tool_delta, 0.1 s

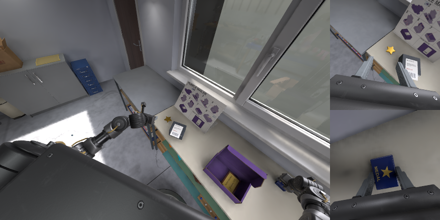R 762 847 118, 31 93 19, 51 0 -86, 54. L -93 606 484, 26 68 68, 93 0 -36, 60. Base. Camera 863, 0 74 67, 100 0 0

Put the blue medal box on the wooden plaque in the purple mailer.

R499501486499501501494 L500500500 B500500500
